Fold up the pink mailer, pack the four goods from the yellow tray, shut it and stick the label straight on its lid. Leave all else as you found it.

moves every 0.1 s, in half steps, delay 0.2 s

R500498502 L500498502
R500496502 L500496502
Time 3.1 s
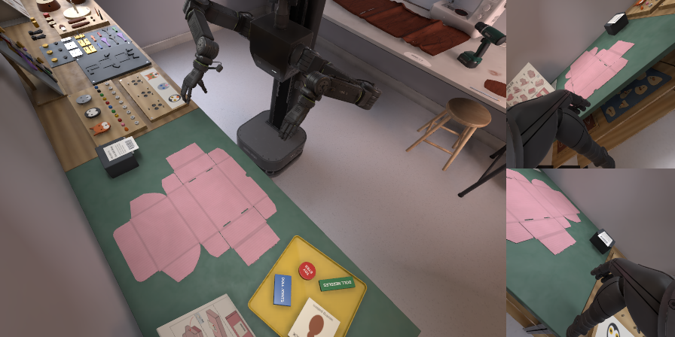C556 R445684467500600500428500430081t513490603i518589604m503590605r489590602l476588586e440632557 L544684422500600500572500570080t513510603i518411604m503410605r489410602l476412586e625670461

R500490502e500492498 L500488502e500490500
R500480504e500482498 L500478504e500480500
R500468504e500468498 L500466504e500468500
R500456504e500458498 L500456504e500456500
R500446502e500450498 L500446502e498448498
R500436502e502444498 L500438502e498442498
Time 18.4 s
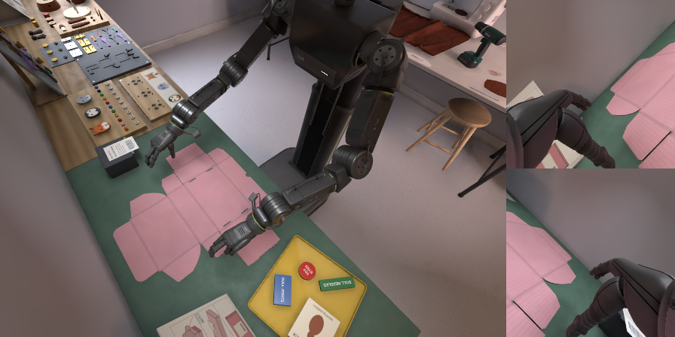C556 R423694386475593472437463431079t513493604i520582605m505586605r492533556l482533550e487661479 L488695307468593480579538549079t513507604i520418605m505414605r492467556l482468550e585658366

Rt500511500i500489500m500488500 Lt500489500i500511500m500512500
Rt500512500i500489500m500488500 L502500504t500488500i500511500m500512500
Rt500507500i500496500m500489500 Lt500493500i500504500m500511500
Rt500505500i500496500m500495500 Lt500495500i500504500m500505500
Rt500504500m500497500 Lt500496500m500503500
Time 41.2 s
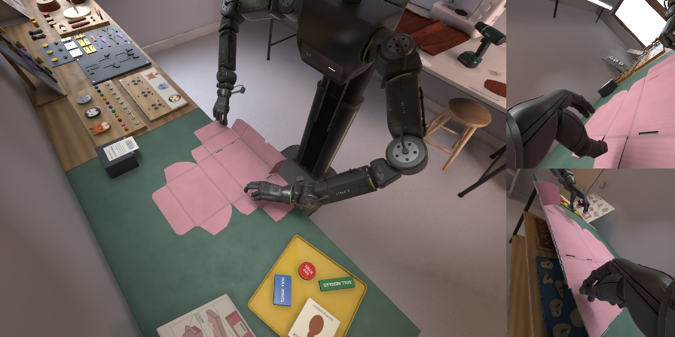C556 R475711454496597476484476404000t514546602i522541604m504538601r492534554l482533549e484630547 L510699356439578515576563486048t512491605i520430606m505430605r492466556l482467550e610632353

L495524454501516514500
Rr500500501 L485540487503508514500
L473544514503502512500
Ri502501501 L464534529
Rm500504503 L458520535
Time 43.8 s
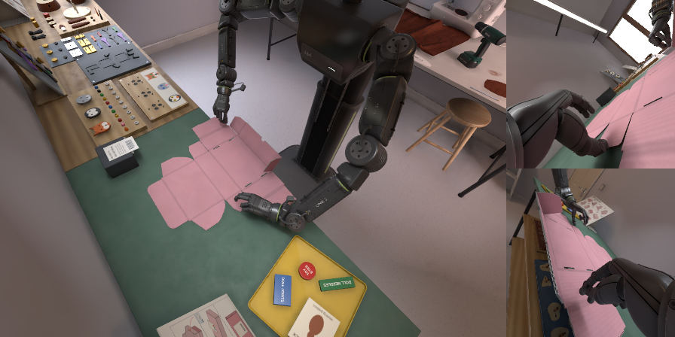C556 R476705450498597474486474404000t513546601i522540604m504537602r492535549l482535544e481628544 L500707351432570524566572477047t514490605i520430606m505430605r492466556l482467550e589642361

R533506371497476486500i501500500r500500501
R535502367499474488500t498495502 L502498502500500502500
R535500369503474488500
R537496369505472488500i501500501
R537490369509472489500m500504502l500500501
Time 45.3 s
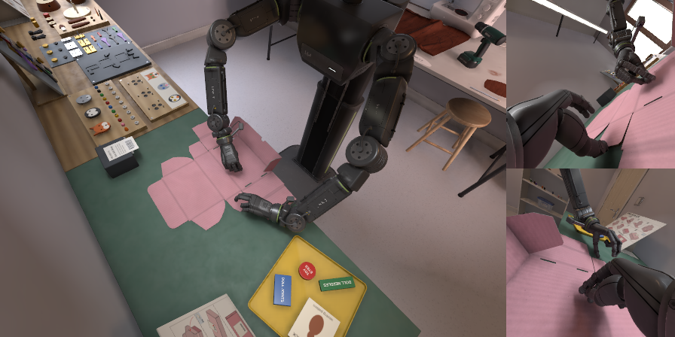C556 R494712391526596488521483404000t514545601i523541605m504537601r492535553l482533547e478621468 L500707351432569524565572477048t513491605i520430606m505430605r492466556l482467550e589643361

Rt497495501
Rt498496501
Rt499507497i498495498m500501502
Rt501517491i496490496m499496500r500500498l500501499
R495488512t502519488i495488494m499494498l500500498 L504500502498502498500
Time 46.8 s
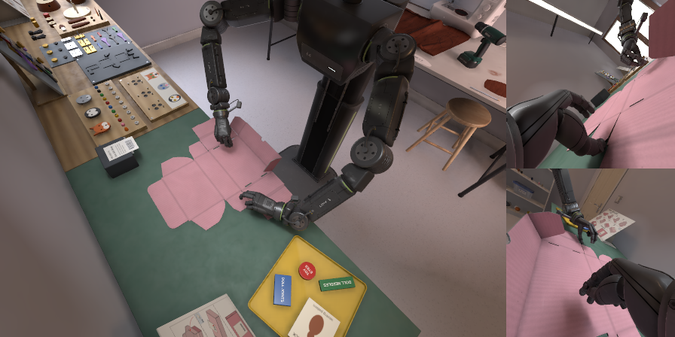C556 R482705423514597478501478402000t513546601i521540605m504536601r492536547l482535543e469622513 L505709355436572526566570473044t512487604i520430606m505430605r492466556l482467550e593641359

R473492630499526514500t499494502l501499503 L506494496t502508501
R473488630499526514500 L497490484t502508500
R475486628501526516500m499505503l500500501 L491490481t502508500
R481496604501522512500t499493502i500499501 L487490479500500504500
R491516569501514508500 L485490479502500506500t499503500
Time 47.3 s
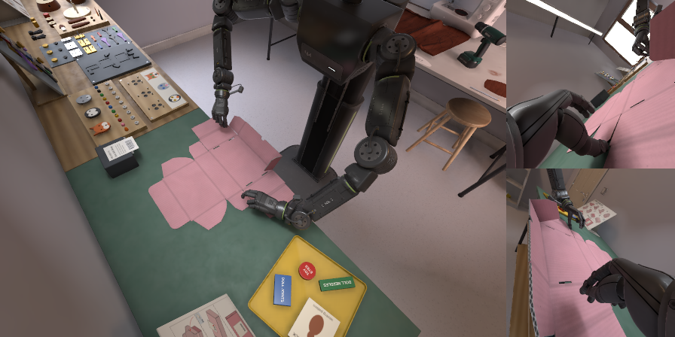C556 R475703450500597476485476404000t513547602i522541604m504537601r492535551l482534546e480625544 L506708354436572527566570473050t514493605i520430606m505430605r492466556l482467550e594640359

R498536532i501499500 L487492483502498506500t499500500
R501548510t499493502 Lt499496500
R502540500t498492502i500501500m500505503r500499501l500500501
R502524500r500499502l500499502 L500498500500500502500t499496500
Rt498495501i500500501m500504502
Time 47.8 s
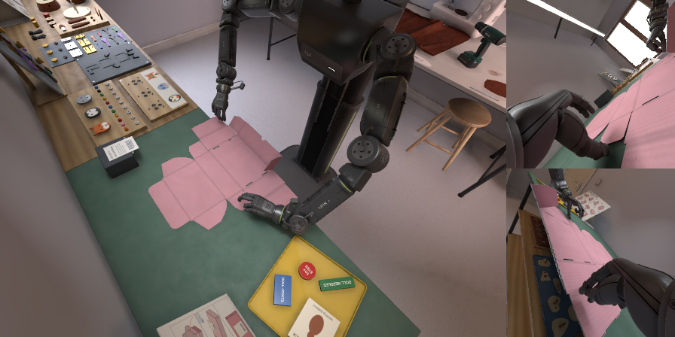C556 R473710458495597476480475405000t513545602i523540605m504537601r492535551l482534546e485628550 L503707350433570527565572474050t513493605i520430606m505430605r492466556l482467550e590642361

Rr500500501l501500500
Rt498495502r500500499
Rl500501499
Rl500500499
Rr500500499l500500499
R502500500t497495501i501500500 L506496500
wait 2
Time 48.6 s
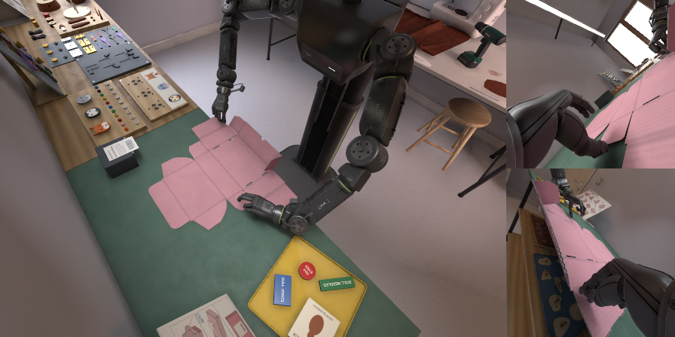C556 R473711458495597476480475405000t514544602i523541605m504537601r492534551l482533546e486629550 L503706350433569527564572474048t513491605i520430606m505430605r492466556l482467550e590642361

R502498500
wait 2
R502500500
R502504502 L500500502
R500510502 L498500500
R500514504500498500500 L494500500500498500500
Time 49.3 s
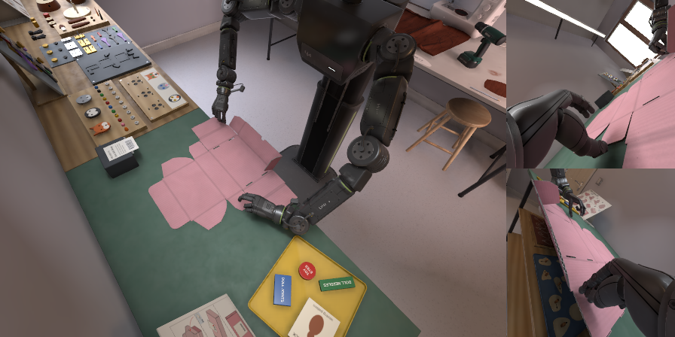C556 R473711458495597476480475405000t514544601i523541605m504537600r492534551l482533546e485630550 L504706350433569527564572474048t513491605i520430606m505430605r492466556l482467550e590642361

R498516504i501500500 L494498500
R498516504 L492498501
R498514504500498502500 L494498500500498500500
L496500500
Rm500504503
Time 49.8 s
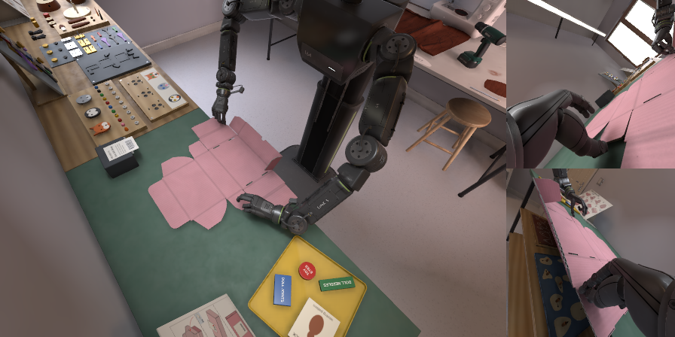C556 R473714458495597476481475405000t514544601i523542606m504537600r492534551l482533546e486631549 L502706350433569527564572475048t513491605i520430606m505430605r492466556l482467550e589643362

R500506502
hold
hold
R500502502
hold
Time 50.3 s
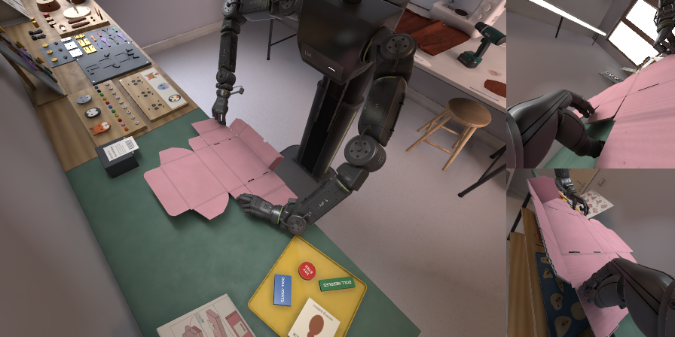C556 R473715458495597476481475405000t514544601i524542606m504536601r492534551l482533546e486632549 L502707350433569526565572475048t513491605i520430606m505430605r492466556l482467550e588643362

L494498506
L483498515
L474498524
Rm501505502 L468500530
R500498502 L472500526
R500492502 L483500517
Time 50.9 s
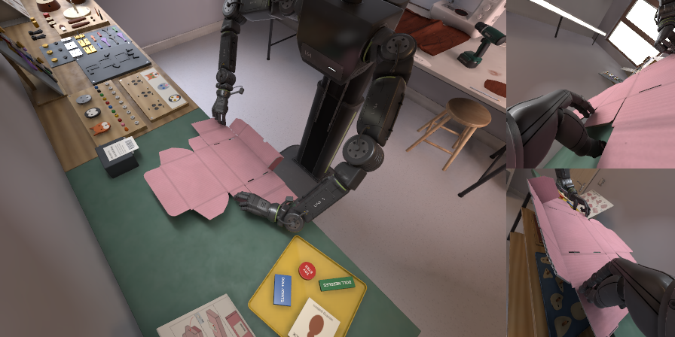C556 R473715458495597476481475405000t514544601i524542606m504537601r492534551l482533546e486632549 L498707353433569526565572475048t513491605i520430606m505430605r492466556l482467550e587643363

R500486502
R500482502m500504503
R502472500
R502454500t496495501
R505448488500498498500
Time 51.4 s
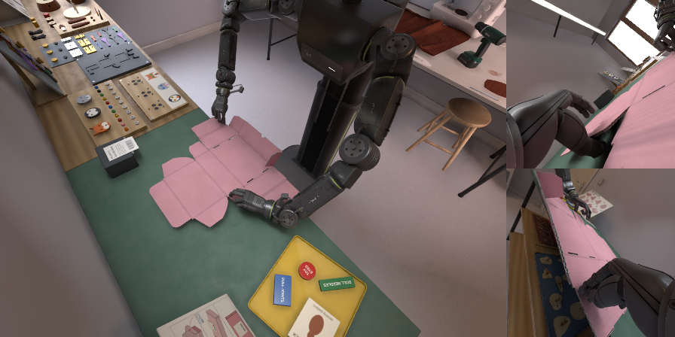C556 R472712459495597476481475405000t514543601i523542605m504537600r492534551l482533546e486630550 L495707355433569526565572475048t512491605i520430606m505430605r492466556l482467550e585644363

R510458467498494496500
R516478439493488492500i501500500
R524494408493482490500 Lt500500499
R528504386493478488500
R530506374495476486500
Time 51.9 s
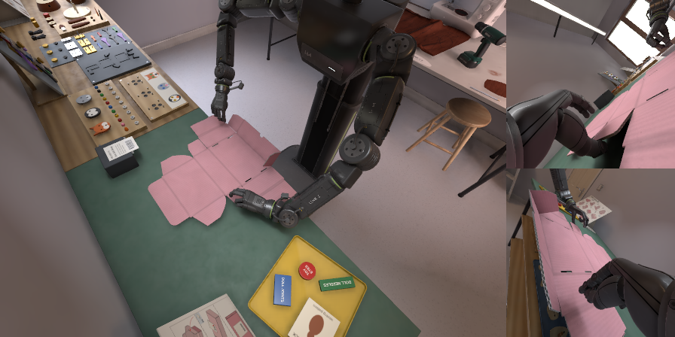C556 R475705450500596473486474405000t514543601i523542605m504536600r492534551l482533546e481626545 L495707355433569526565572475048t512491605i520430606m505430605r492466556l482467550e585644363

R529504370497474486500
R531500370501474488500t496495501
R531496370505474488500
R533492369509474489500 Lt501499501
R533488371511472491500e491444310
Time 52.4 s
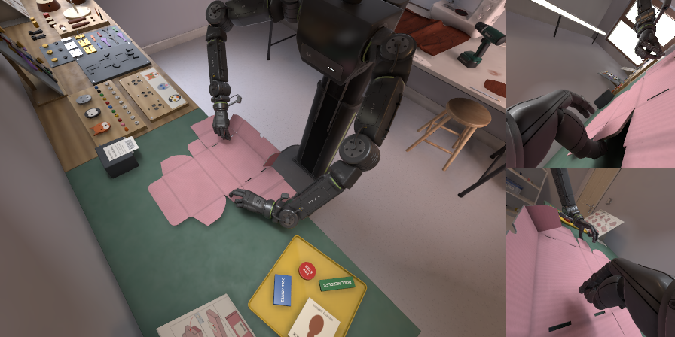C556 R481706423515595474501473404000t514543600i523542605m504536600r492534551l482533546e470626515 L495707355433569526565572475049t512492604i520430606m505430605r492466556l482467550e585644363

R535484371513472491500t495496501i502501500
R535492389514476493500
R528508416512484495500 Lt500499500
R521526448506490500500
R510540477t495496501
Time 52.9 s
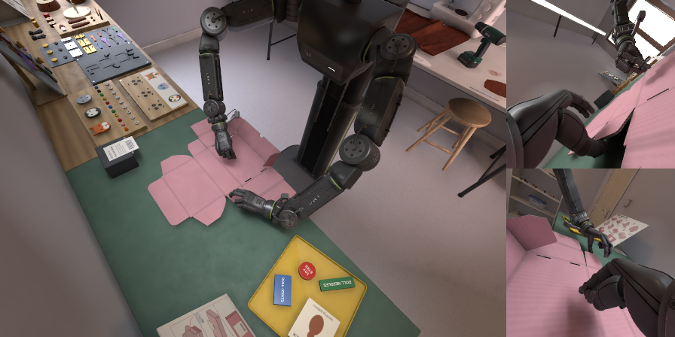C556 R488705398525596486517481403000t514542600i523541605m504536600r492534551l482533546e472616479 L495707355433569526565572475048t513491605i520430606m505430605r492466556l482467550e585644363

R506544494500498500500m500506503
R502540502t495495501
R502530504 Lt499499500
hold
hold
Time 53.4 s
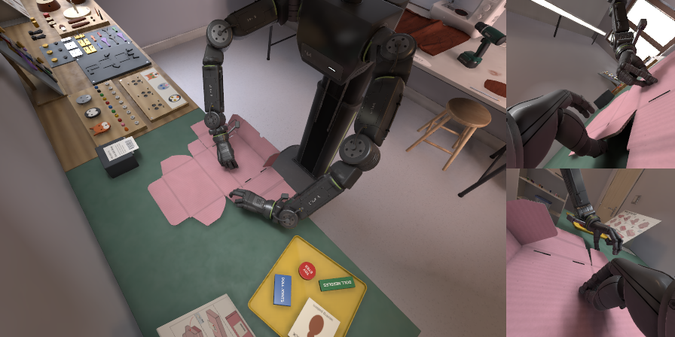C556 R490713395526596487519482403000t513542600i523541605m504535599r492534551l482533546e475622474 L495707355433569526565572475048t513491605i520430606m505430605r492466556l482467550e585644363

Rm499506505
hold
hold
Ri503502501 Lt500499499
Rm499507505
R500508504 L498496502
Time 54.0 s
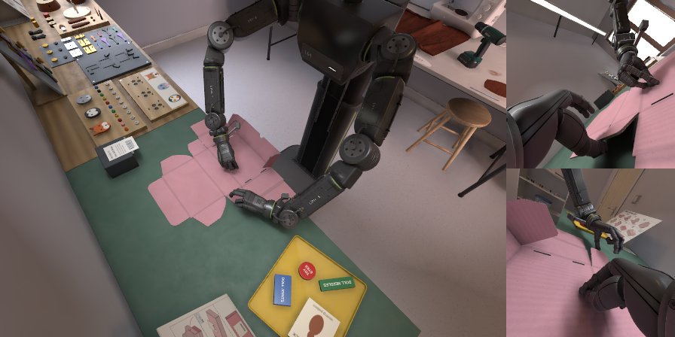C556 R490714395525596487519482403000t513542600i523541605m504535598r492534551l482533546e476623473 L496707355433569526565572475048t512491605i520430606m505430605r492466556l482467550e585644364

Rm499507505 Lt501499500
Rt497495501
L500498502
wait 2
Ri502500500 L489486519495500490500
L478474534493502480500
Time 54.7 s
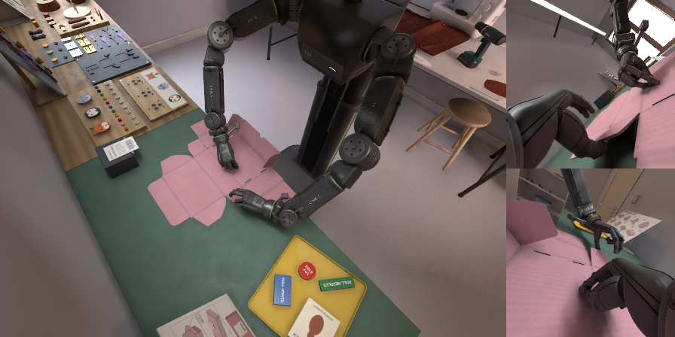C556 R490713395526596487519482403000t513542600i523542605m504535599r492534551l482533546e476623473 L495707355433569526565572475049t513492604i520430606m505430605r492466556l482467550e585644364

Ri501500500 L471458544488508475500t501498501e493428462
L469452544488516473500
L465454548486522471500
L461464551486524471500
L458478555484522471500
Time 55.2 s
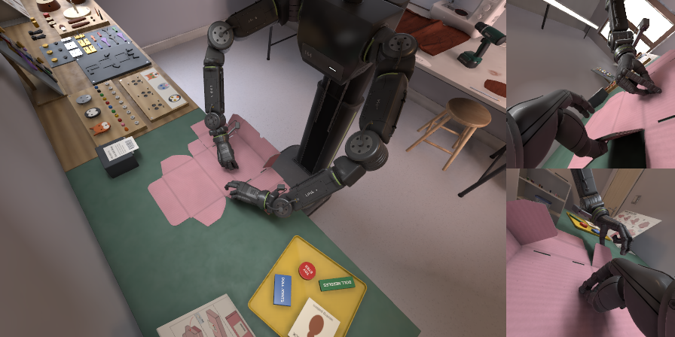C556 R490713395526596487519482403000t513541599i523542605m504535599r492534551l482533546e476623473 L491701362445579525572561467049t512492605i520430606m505430605r492466556l482467550e583631358

L456492555484520473500
L456502555484518477500e428476535
L457512553487516481500e437494540
L463522549489514485500e447514542
L469530542493510488500e455528543
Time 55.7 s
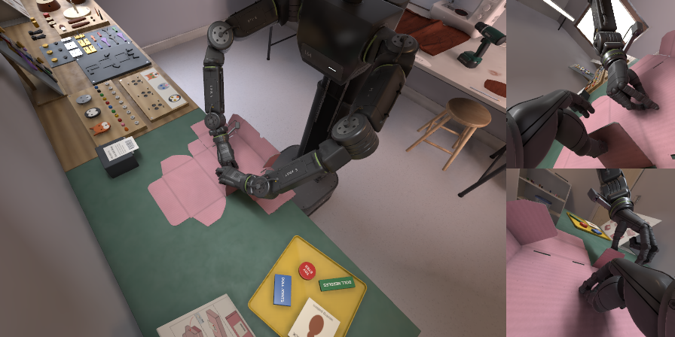C556 R490713395526596487519482403000t513541599i523542605m504535599r492534551l482533546e476623473 L482698373465591523576542450049t513492605i520430606m505430605r492466556l482467550e569622362

L476534534495506492500t501497499e469540538
Ri500499499 L482534525e478544536
L487536519e486546533
L491534515t500499500
Ri500498500 L495524510
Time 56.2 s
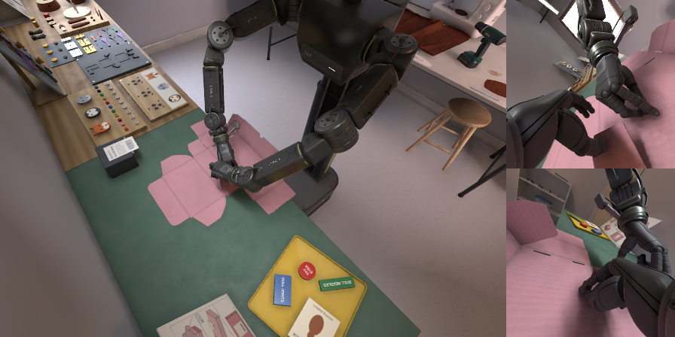C556 R490713395526596487519482403000t513541599i523542605m504535599r492534551l482533546e476623473 L477705380473594521576534444047t513490604i520430606m505430605r492466556l482467550e563629370

L500510502t500501500
L508484493
L513462487t500501500
L517438483500496500500
L519424483498492498500t499502501
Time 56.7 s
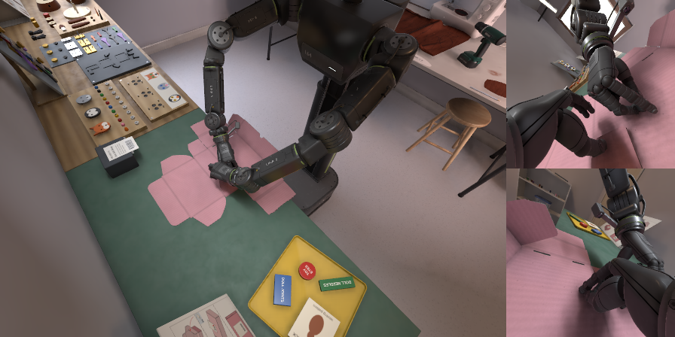C556 R490713395526596487519482403000t513541600i523542605m504535599r492534551l482533546e476623473 L476707381473594520576534444046t513489604i520430606m505430605r492466556l482467550e563630370

L519416487498486496500
L519418491498482496500
Ri500499499 L514442495
Rm498507505 L508468497500492498500
L504490500500498498500
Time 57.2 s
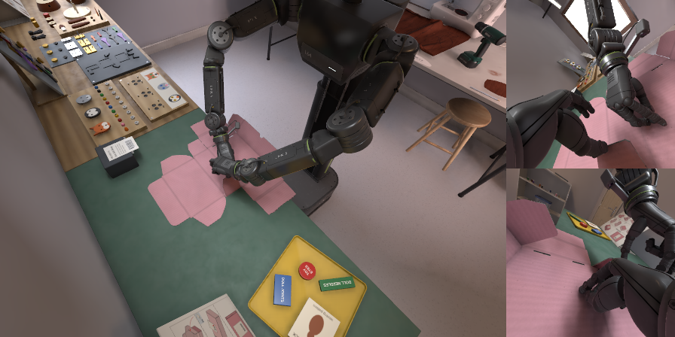C556 R490713395526596487519482403000t513541600i523541605m504535598r492534551l482533546e476623473 L479693378473595517580532449049t512492605i520430606m505430605r492466556l482467550e569617361

hold
Ri499497500
hold
Rm499507505
hold
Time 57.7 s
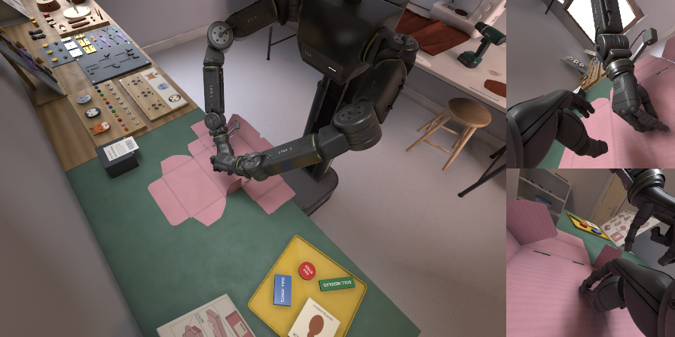C556 R490713395526596487519482403000t513541600i523542605m504535599r492534551l482533546e476623473 L481689377473595516582531452049t512491605i520430606m505430605r492466556l482467550e571613359

Ri499498499 L500500500
hold
Ri498497499
L500500500
hold
hold
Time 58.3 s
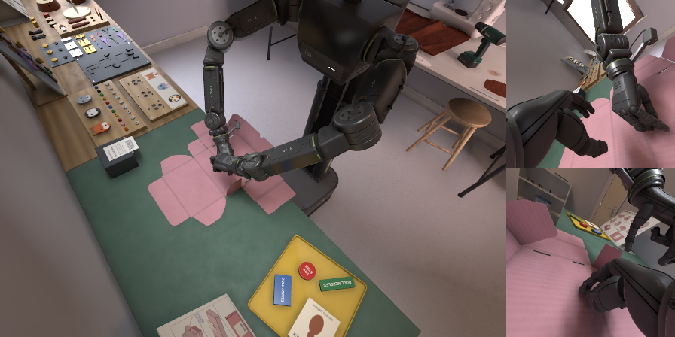C556 R490713395526596487519482403000t513541600i523542605m504535599r492534551l482533546e476623474 L480689377473595516582531452049t512491605i520430606m505430605r492466556l482467550e571613359

R502466502
R500428506500502502500t496490502i499502500m499512506r500500501l500500501
R492400527498506504500t496479503i501513501m498520506r500500502
R484402555495512508500t496472502i500519500m499525503r500500504
R477418580493518511500t499479501i500517500m500519501l500500501
R472432592491520513500t501489500i499511499l500500501
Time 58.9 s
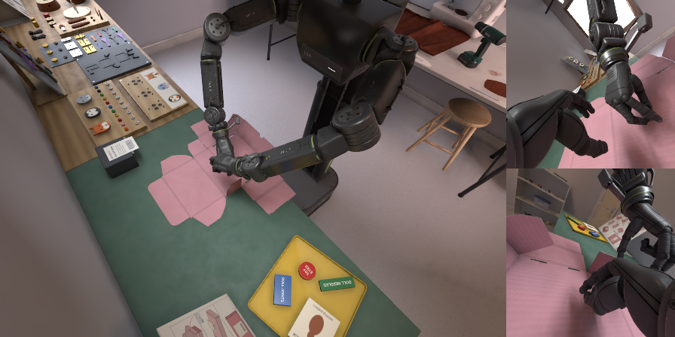C556 R489703397523596486517482403009t510528602i523548606m502550605r492534553l482533547e471612480 L480690377473595516582531452049t512491605i520430606m505430605r492466556l482467550e571613359

R467446600489522513500t502497501i498505500m502504500l500500501
R465452603489524515500t501500501m502500500l500500501
R463458605489524515500t501501501i499501500l501499502
R463462605489524515500t501501501i499501500
R463464607489524515500t501501501
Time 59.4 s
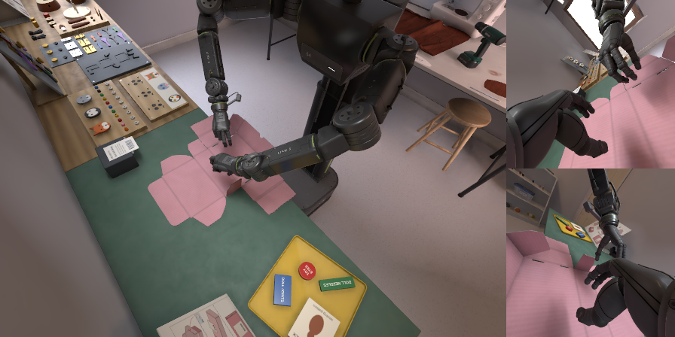C556 R481690416511597476504476403038t511513603i521562605m504565605r492534555l482533549e467609511 L480690377473595516582531452049t512491605i520430606m505430605r492466556l482467550e571613359

R465468601491524515500t501501500
R475478572495516510500
R487488539t501502500m501499500
hold
hold
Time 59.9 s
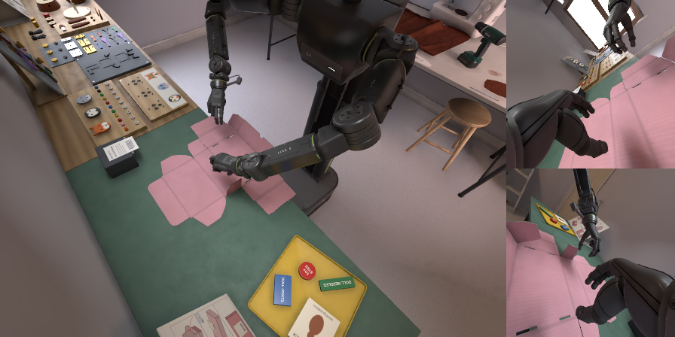C556 R474683435498595469491469405037t512514604i520563605m505564605r492534555l482532550e473611535 L480689377473595516582531452049t512491605i520430606m505430605r492466556l482467550e571613359

R502500500
hold
R504500500
R508500497498500500500
R517502491498496500500
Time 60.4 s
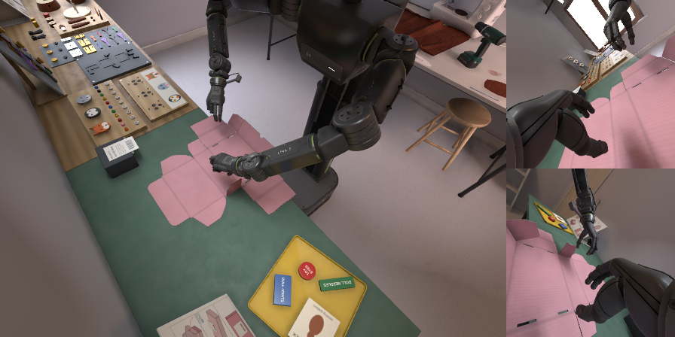C556 R473683436497595469491469405035t513516604i520563605m506563605r492534555l482532550e473611536 L480689377473595516582531452049t512491605i520430606m505430605r492466556l482467550e571613359

R529504484496492500500
R543506477494488500500
R554506470492486501500
R568506465488482499500
R580506461486480497500
